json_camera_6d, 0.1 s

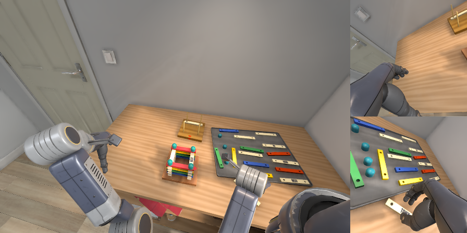R 301 291 567, 0 77 64, 83 -35 43, 24, tips 15 27 124, 24 66 125, 7 66 125, -10 40 66, -22 39 59. L -243 141 493, 0 77 64, 13 63 -77, 96, tips 15 12 123, 21 -106 124, 4 -106 125, -13 -107 122, -28 -104 102. Base. Camera 626, 0 -77 -64
{"right": {"position": [0.301, 0.291, 0.567], "rotation": [-0.553, -0.529, 0.644, 0.833, -0.353, 0.426], "gripper": 0.024, "thumb": [0.015, 0.027, 0.124], "index": [0.024, 0.066, 0.125], "middle": [0.007, 0.066, 0.125], "ring": [-0.010, 0.040, 0.066], "little": [-0.022, 0.039, 0.059]}, "left": {"position": [-0.243, 0.141, 0.493], "rotation": [0.992, -0.079, 0.100, 0.127, 0.631, -0.765], "gripper": 0.096, "thumb": [0.015, 0.012, 0.123], "index": [0.021, -0.106, 0.124], "middle": [0.004, -0.106, 0.125], "ring": [-0.013, -0.107, 0.122], "little": [-0.028, -0.104, 0.102]}, "base": [0.000, 0.000, 0.000]}

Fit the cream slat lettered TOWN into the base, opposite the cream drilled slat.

{"right": {"position": [0.301, 0.299, 0.571], "rotation": [-0.546, -0.532, 0.648, 0.838, -0.347, 0.421], "gripper": 0.023, "thumb": [0.015, 0.027, 0.124], "index": [0.024, 0.066, 0.125], "middle": [0.007, 0.066, 0.125], "ring": [-0.010, 0.039, 0.066], "little": [-0.022, 0.039, 0.059]}, "left": {"position": [-0.243, 0.141, 0.493], "rotation": [0.992, -0.078, 0.100, 0.127, 0.631, -0.765], "gripper": 0.096, "thumb": [0.015, 0.012, 0.123], "index": [0.021, -0.106, 0.124], "middle": [0.004, -0.106, 0.125], "ring": [-0.013, -0.107, 0.122], "little": [-0.028, -0.104, 0.102]}, "base": [0.000, 0.000, 0.000]}
